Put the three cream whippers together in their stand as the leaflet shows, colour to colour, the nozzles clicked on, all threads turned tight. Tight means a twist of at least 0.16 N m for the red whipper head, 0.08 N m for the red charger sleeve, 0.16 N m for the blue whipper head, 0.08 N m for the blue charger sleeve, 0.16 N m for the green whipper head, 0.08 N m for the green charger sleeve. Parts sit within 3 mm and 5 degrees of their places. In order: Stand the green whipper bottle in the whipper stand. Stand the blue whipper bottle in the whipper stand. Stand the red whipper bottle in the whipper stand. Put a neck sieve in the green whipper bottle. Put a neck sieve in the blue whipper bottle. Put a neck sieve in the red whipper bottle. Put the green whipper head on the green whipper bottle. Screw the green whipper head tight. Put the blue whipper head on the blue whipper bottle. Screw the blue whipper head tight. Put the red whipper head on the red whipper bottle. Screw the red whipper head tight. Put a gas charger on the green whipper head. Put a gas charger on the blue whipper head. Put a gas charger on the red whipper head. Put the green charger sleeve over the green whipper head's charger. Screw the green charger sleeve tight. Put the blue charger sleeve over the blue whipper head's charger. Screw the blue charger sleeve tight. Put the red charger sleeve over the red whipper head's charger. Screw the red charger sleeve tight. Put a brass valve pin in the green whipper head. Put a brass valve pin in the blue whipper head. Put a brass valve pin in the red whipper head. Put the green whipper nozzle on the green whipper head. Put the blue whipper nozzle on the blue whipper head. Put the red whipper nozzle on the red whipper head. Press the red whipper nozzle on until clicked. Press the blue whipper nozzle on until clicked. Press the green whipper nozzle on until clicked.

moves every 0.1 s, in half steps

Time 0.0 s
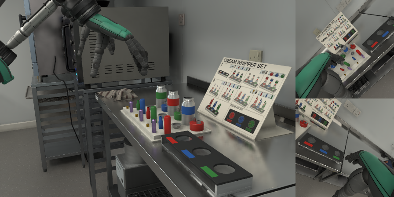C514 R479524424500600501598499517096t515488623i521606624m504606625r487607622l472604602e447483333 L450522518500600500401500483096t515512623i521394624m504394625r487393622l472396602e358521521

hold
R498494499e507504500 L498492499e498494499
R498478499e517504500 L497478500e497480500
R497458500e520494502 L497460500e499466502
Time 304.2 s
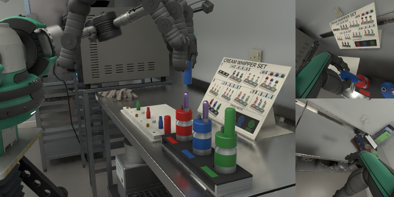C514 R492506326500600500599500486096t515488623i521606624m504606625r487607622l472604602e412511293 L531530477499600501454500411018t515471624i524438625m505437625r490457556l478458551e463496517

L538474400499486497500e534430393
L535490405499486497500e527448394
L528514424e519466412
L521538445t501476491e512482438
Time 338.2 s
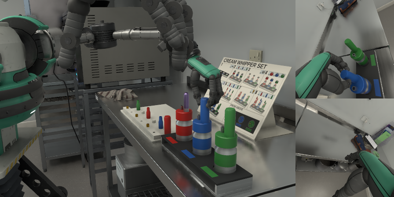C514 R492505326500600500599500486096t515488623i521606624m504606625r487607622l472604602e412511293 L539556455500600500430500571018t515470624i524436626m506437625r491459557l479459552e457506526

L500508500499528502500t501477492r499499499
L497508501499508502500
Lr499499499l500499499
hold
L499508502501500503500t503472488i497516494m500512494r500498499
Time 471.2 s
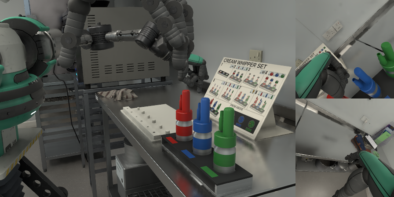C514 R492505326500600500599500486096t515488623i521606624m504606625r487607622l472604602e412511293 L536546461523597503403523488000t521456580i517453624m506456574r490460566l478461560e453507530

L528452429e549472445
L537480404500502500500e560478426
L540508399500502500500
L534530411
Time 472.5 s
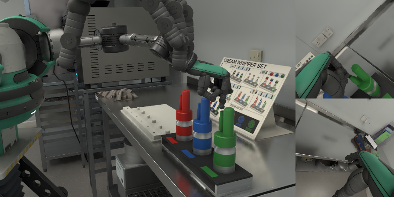C514 R492505326500600500599500486096t515488623i521606624m504606625r487607622l472604602e412511293 L545553435523597502403523491000t521456580i517453624m506456574r490460566l478461560e469509508

L497518501
L499516497
L501520498
L500528500e502502497
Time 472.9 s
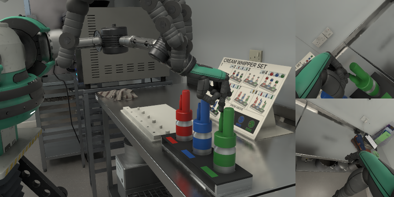C514 R491505326500600500599500486096t515488623i521606624m504606625r487607622l472604602e412511293 L545555435524597503403525491000t521456580i517453624m506456574r490460566l478461560e470510508

L501534503i500499500e501504498
L501536503e501512498
L501540503i500498501e501516498
L501546503i500499500
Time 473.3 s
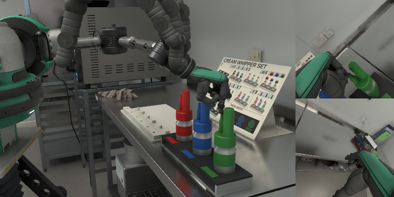C514 R491505326501600500599499486096t515488623i521606624m504606625r487607622l472604602e412511293 L545556435526597502404526491000t521456580i517453624m506456574r490460566l478461560e470510508

hold
L502546501i500498501
Li500498501
L503544502
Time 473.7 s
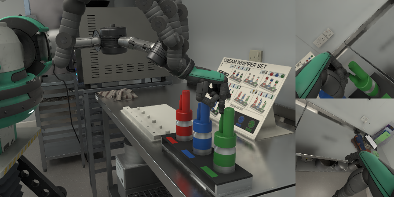C514 R491505326501600500599499486096t515488623i521606624m504606625r487607622l472604602e412511293 L545556435527596502404527490000t521456580i517451625m506456574r490460566l478461560e469510508

L503534502i500498500
L503522502
L505508503
L503496502i500499500
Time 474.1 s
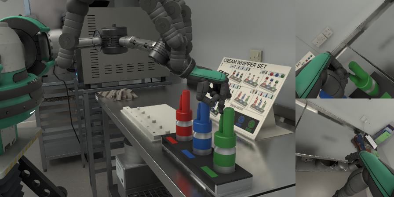C514 R492506326500600500599500486096t515488623i521606624m504606625r487607622l472604602e412511293 L545556435524597503403524491000t521456580i518453624m506456574r490460566l478461560e470510508

L502486501
L500478500
Li500499500
L497490501
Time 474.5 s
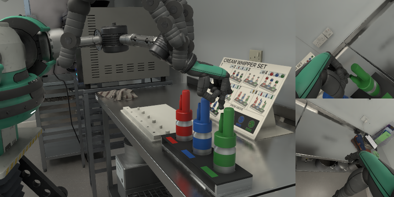C514 R492505326500600500599500486096t515488623i521606624m504606625r487607622l472604602e412511293 L545553435523597503403524491000t521456580i518454624m506456574r490460566l478461560e470509508

L500498500i500499500
Li500499500
hold
Li499500500
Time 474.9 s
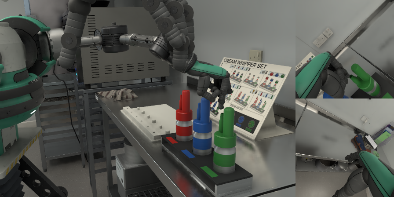C514 R492505326500600500599500486096t515488623i521606624m504606625r487607622l472604602e412511293 L545553435523597503403523491000t521456580i518455624m506456574r490460566l478461560e470508508

Re509508500 L496496503
L491476511i500498501
L485456526i500498501
L470444554498504503500
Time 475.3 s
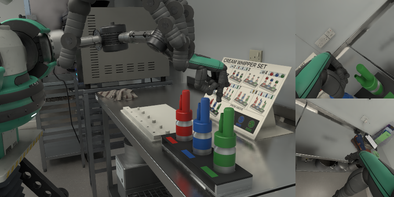C514 R492505326500600500599500486096t515488623i521606624m504606625r487607622l472604602e413512293 L543547438523597503403524491000t521456580i518453624m506456574r490460566l478461560e468508510

L448458581500508509500
L437472600500510512500e431490595
L437480605500512512500e421492593
L437488605500512512500e412500588
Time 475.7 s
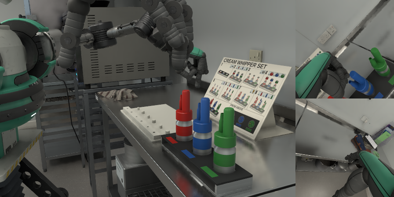C514 R492505326500600500599500486096t515488623i521606624m504606625r487607622l472604602e413512293 L531541458517599501401517498000t521456580i518453624m506456574r490460566l478461560e456506527

L435490604499510511500e404506582
L435490604499510511500
L435492604500510512500
L435492604500510512500
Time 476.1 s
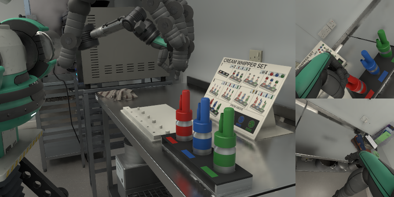C514 R492505326500600500599500486096t515488623i521606624m504606625r487607622l472604602e413512293 L518539478510599500401510504000t521456580i518453624m506456574r490460566l478461560e436508542

L435492604500510512500
L437492605500510512500
L439494601500512512500
L442498596500512512500
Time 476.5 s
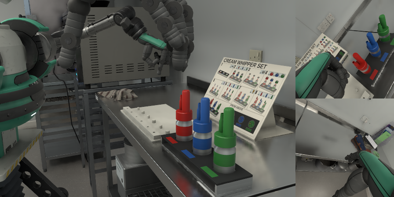C514 R492505326500600500599500486096t515488623i521606624m504606625r487607622l472604602e413512293 L506538498503600499401503512000t521456580i518453624m506456574r490460566l478461560e414510549

L448504585501510510500
L460514563
L475522541
L487518520499500502500
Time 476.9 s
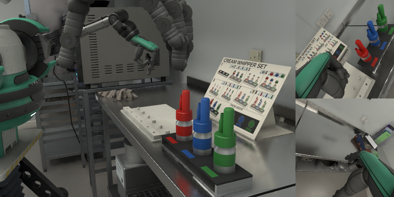C514 R492505326500600500599500486096t515488623i521606624m504606625r487607622l472604602e413512293 L498541510500600499401500515000t521456580i518453624m506456574r490460566l478461560e400512550

hold
hold
hold
Lt500500502i499496501
Lt499501516i499482504m500499511
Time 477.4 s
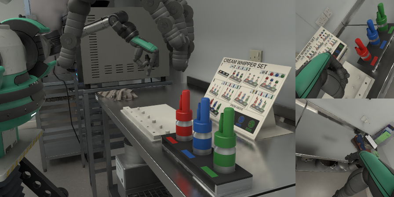C514 R492505326500600500599500486096t515488623i521606624m504606625r487607622l472604602e413512293 L498541510500600499401500515000t521456581i518453624m506456574r490460566l478461560e399512550

Lt497518537i501462504m499490532
Lt495546541i505449500m499461547
Lt495552527i505456497m501441538l501500500
Lt497538508i506472495m501453519
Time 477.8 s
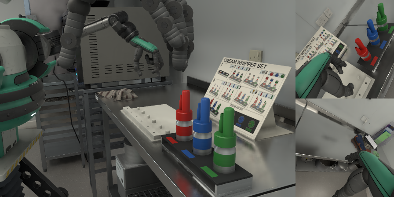C514 R492505326500600500599500486096t515488623i521606624m504606625r487607622l472604602e413512293 L498541510500600499401500515062t516493625i521408628m505423622r490460566l478461560e399512550

L500500500t499519498m501472503
Li502494498m500489499
hold
hold
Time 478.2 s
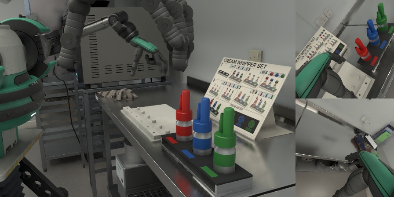C514 R492505326500600500599500486096t515488623i521606624m504606625r487607622l472604602e413512293 L498541510500600499401500515096t515512623i524397625m506395625r490460566l479461560e399512550

hold
L515498477500496500500t500495501i500505500m500507500
L532498451500492500500t500490501i500510500m500513500
L546498425502490501500t500487501i500510500m500513501
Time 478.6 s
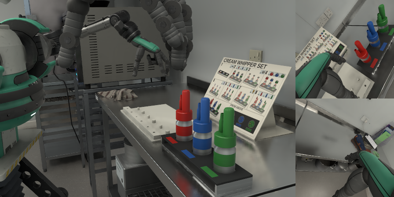C514 R492505326500600500599500486096t515488623i521606624m504606625r487607622l472604602e413512293 L501541506500600499401500513090t516507624i524402627m506400625r490460566l479461560e404512550

L555498409502486501500t499487500m500513500
Re500502500 L560496401500484500500t499488500i500507499m500512500e617480478
L563494400500484500500t500488500i500511500m500512500e617474467
L562494402501486498500t500487500i500511500m501512500
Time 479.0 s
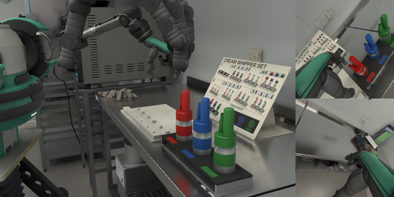C514 R492505326500600500599500486096t515488623i521606624m504606625r487607622l472604602e413512293 L512540487499600499400499503062t515492624i524413626m506416625r490460566l479461560e427508546

L560496401501486498500t500489500i500511500m501512500
L560496401500484500500t500490500i500512500m500507500
L560496401500484500500t500493500i500505500m500505500
L560496401500484500500t500498500i500506500m500503500e594480417
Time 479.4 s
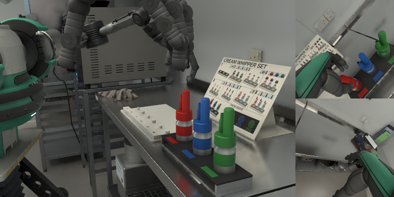C514 R492505326500600500599500486096t515488623i521606624m504606625r487607622l472604602e413512293 L524540468498600500400498492037t515479624i524427626m506427625r490460566l479461560e449505533

L560496401501484498500t500501500i500501500m500501500e583476413
L560494401499484497500t501494499i500506499m500504499r500500499l500500499
L560496401501484498500t500498500i500501500m500501500
L559500402500484500500t500493499i500504499m500503499
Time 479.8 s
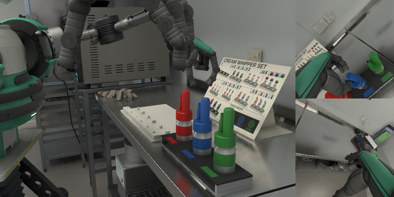C514 R492505326500600500599500486096t515488623i521606624m504606625r487607622l472604602e413512293 L537539448499600500402499481030t515475624i524431625m506431625r490460566l479461559e465501514

L558506404501482498500t500501500i500499500m500499500
L550514414499486497500r500500501
L541522431499490497500
L529532457m500499501e516506447
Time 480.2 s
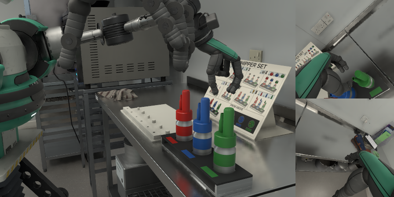C514 R492506326500600500599500486096t515488623i521606624m504606625r487607622l472604602e413512293 L547541430499600501404499471031t515476624i524430625m506430625r490460566l479461559e474501493

L517536477e506508473
L507526492e505508491
Re500500500
Le502508501
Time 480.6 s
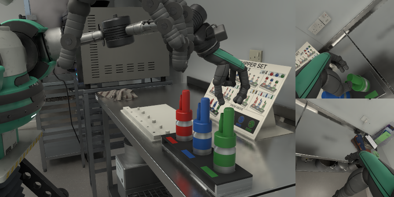C514 R492506326500600500599500486096t515488623i521606624m504606625r487607622l472604602e414513293 L549548427499600501404500470031t515476624i524430625m506429626r490460566l479461559e475503489

hold
hold
L499498502500500500500
L499508502
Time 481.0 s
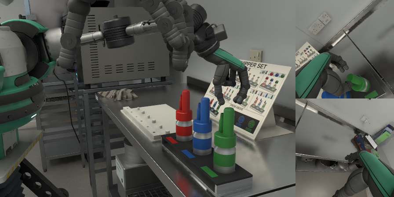C514 R492505326500600500599500486096t515488623i521606624m504606625r487607622l472604602e414513293 L549546427500600500404500471031t515476624i524430625m506429626r490460566l479461559e475503490

L497528501
L497540501
L497544501
L499532502
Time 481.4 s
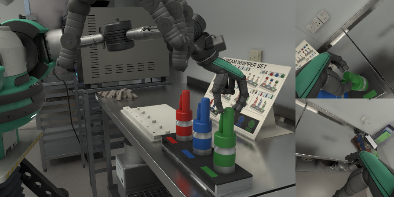C514 R492505326500600500599500486096t515488623i521606624m504606625r487607622l472604602e414513293 L549553427500600500404500471031t515476624i524430625m506429626r490460566l479461559e475506490

hold
L500502500
hold
hold
Lt500496500i500504500m500506499
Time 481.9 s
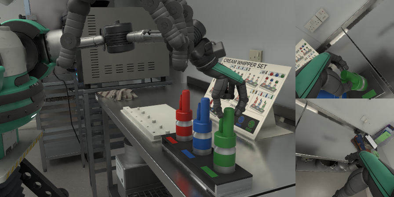C514 R492505326500600500599500486096t515488623i521606624m504606625r487607622l472604602e414513293 L549555427500600500404500471031t515476624i524430625m506429625r490460566l479461559e475507490

L501500498m500506499
Li500504500m500505500
Lt500497500i500504500m500504500
Lt500497500i500504500m500499500
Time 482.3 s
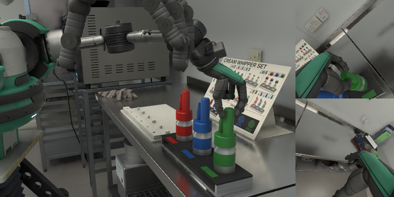C514 R492505326500600500599500486096t515488623i521606624m504606625r487607622l472604602e414513293 L549555427500600500404500470023t515473624i524435625m506435625r490460566l479461559e475507490

Lt500502500i500504500
Lt500497499i500501499m500502499
Lt500489497i499504498m500507498r500500497l500499498
L498496499t501487497l501500497
L498492499498498499500t501490498i499504499r500500497l501499497
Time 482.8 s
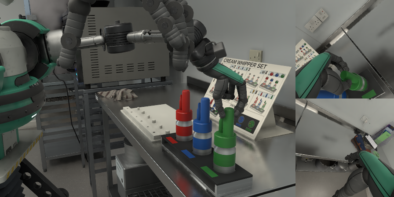C514 R492506326500600500599500486096t515488623i521606624m504606625r487607622l472604602e414513293 L549555427500600500404500470021t515471624i523436625m507435625r490460564l479461558e475507490

L500492500498490499500t501489497i499505499m499506498r500500497l501499498
L500494500500482500500t501487496i499507498m499508497r500500497l501499498
L501500498500484500500t501485496i499508498m499509497r500500497l500500498
L501502498t501484495r500500497l500500498
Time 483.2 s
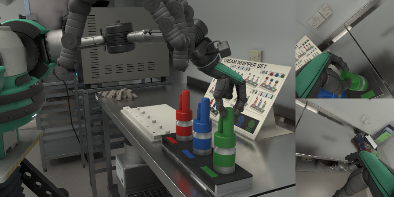C514 R492505326500600500599500486096t515488623i521606624m504606625r487607622l472604602e414513293 L549555427500600500407500462020t516471624i523436625m506436625r490460561l479460555e476507488

L500502500t501483495i499509498m500509497l500500498
L499502502t501482495r500499497l500499498
L499502502m500509496l500499498
Lt501481494m500510496
Lt501480494i498510497r499499499l500499499
Lt501490497i499505498m500505498
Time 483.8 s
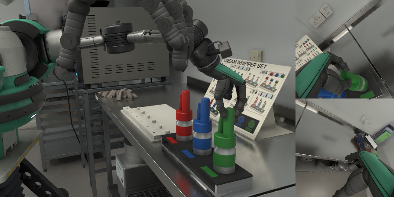C514 R492506326500600500599500486096t515488623i521606624m504606625r487607622l472604602e414513293 L549555427500600500408500462020t516471624i524437625m506436625r490458557l478458551e476507488

Lt500501500i501500500m499500500r500500501l500500501
Li500499500m500499500r501501501l500501501
Lt500501500i500498500m500498500
Lt500501500i499497500m500497500
Lt500502500i500497500m500497500
L500484500t499509500i500491500m500492500r500500502l501501502
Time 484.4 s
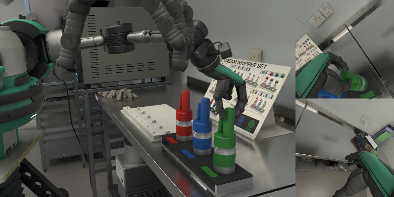C514 R492506326500600500599500486096t515488623i521606624m504606625r487607622l472604602e414513293 L549556427500600500408500462027t516474624i524433625m506432625r491459558l478459552e476508488

L500458500t499513500i500488500m500488500r499500504l501502503e497474496
L494430510500502500500t500510500r499501504l501501505
L483414527500504500500i500494500r500502503
L466430552500510500500r500500502l500500503
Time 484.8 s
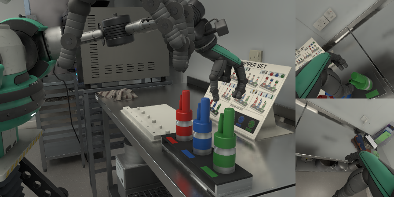C514 R492506325500600500599500486096t515488623i521606624m504606625r487607622l472604602e413512293 L547542430500600500407500463049t515485624i524421625m506421625r490461563l479461557e475502490

L453456577500514500500t500501500r500500502
L445482595500518500500l500500502e459498615
L442494600500518500500r500500502e445500618
L440498599502520501500
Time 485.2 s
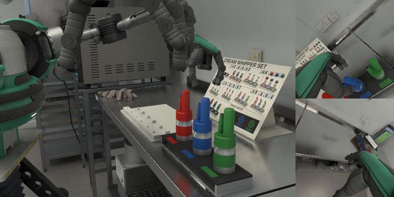C514 R492506326500600500599500486096t515488623i521606624m504606625r487607622l472604602e413512293 L536538448501600500403501475050t515486624i524421625m506421625r490461565l479461559e467500511

L439498597501518503500r500499501
L439496597501518503500r500499501
L440496599499518502500
L440498599500520500500e406516583
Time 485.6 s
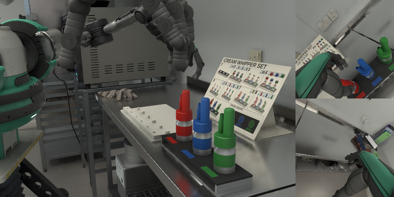C514 R492505326500600500599500486096t515488623i521606624m504606625r487607622l472604602e414513293 L524538468500600500401500487050t515486624i524421625m506421625r490460566l479461559e452504531

L440496599502518501500e399512574
L439498597502518501500
L439498597501518503500
L442498596499518502500
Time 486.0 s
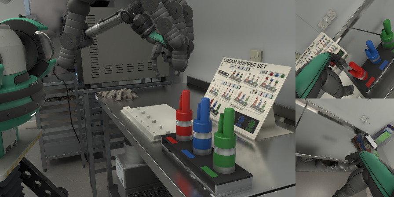C514 R492506326500600500599500486096t515488623i521606624m504606625r487607622l472604602e413512293 L512537487500600500400500500050t515486624i524421625m506421625r490460566l479461559e430507545

L442496596499518502500
L443498594500520500500
L444504592502520501500
L454512575502516501500
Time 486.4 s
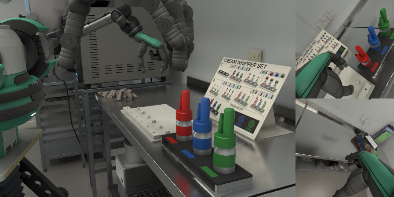C514 R492505326500600500599500486096t515488623i521606624m504606625r487607622l472604602e413512293 L501537506500600500401500513050t515486624i524421625m506421625r490460566l479461559e408511550

L471526548
L487526523
L498516508
hold
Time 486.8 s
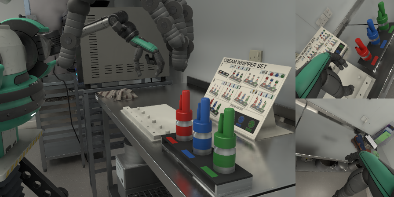C514 R492505326500600500599500486096t515488623i521606624m504606625r487607622l472604602e413512293 L498541511500600500401500515050t515486624i524421625m506421625r490460566l479461559e399512550

hold
hold
hold
hold
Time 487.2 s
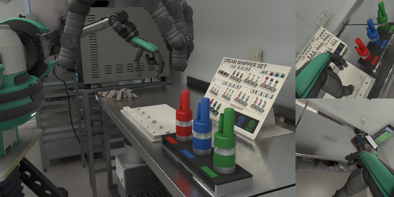C514 R492505326500600500599500486096t515488623i521606624m504606625r487607622l472604602e413512293 L498541510500600500401500515050t515486624i524421625m506421625r490460566l479461559e400512550

hold
hold
hold
hold
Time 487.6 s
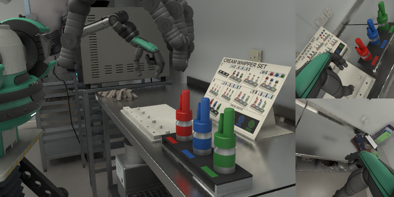C514 R492505326500600500599500486096t515488623i521606624m504606625r487607622l472604602e413512293 L498541510500600500401500515050t515486624i524421625m506421625r490460566l479461559e400512550

done
